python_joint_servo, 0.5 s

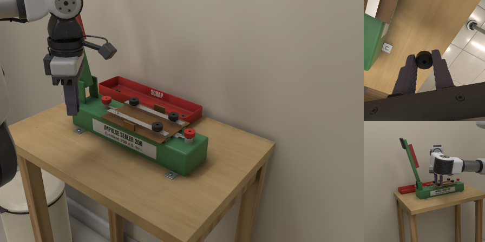R joints -87 98 82 123 79 93 21, 603 167 122, 0 1 -100, -85 -53 0, 23. Torso joints 590. Base. Camera 76 -327 487, 79 36 -49, 43 -90 5
arm.servo_j([-1.514, 1.711, 1.436, 2.143, 1.382, 1.615, 0.374])
arm.gripper.move(0.023)
torso.move(0.590)
base.move(0.000, 0.000, 0.000)

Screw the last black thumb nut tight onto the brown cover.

arm.servo_j([-1.351, 1.751, 1.457, 2.080, 1.355, 1.588, -0.079])
arm.gripper.move(0.000)
torso.move(0.588)
